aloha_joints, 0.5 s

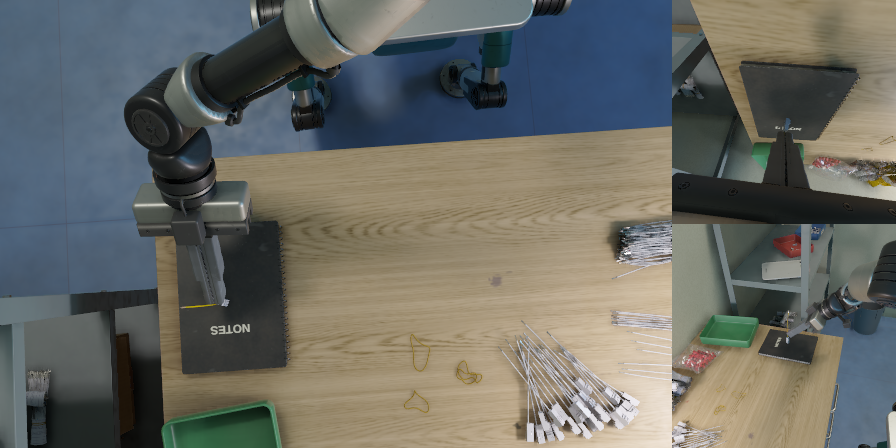R joints 6 81 -50 86 131 58 -110, 636 -346 64, 71 -3 -71, 10 99 6, 0. Torso joints 204. Camera 637 -187 918, -8 1 -100, 12 99 0
[0.103, 1.417, -0.870, 1.494, 2.280, 1.010, -1.915, 0.00, 0.204]

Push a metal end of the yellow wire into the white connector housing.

[0.098, 1.431, -0.873, 1.491, 2.297, 1.015, -1.960, 0.03, 0.204]
